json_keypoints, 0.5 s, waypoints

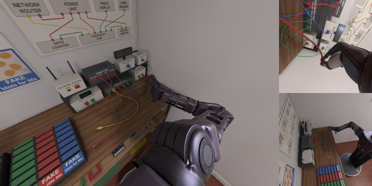R 344 -550 219, 9 -91 -41, 98 1 18, 0, tips 12 30 105, 13 49 106, 5 38 53, -8 36 47, -18 35 43. Base. Head -52 45. Camera 99 -68 623, 44 -56 -71, -79 -61 0
{"arm": {"points": [333.6, -440.7, 267.9, 334.4, -549.9, 217.3, 354.3, -549.6, 221.0], "thumb": [12.3, 30.5, 104.5], "index": [13.1, 48.9, 105.7], "middle": [5.4, 37.8, 53.0], "ring": [-8.1, 36.0, 46.6], "little": [-18.4, 35.2, 42.9]}, "base": [0.0, 0.0, 0.000], "head": [-0.908, 0.784]}

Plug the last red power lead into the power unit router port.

{"arm": {"points": [376.9, -345.6, 266.3, 404.1, -455.5, 225.2, 423.1, -450.1, 228.3], "thumb": [15.3, 50.4, 96.5], "index": [17.1, 29.0, 96.7], "middle": [5.4, 37.7, 52.9], "ring": [-8.2, 35.6, 46.6], "little": [-17.9, 34.4, 42.9]}, "head": [-0.906, 0.784]}
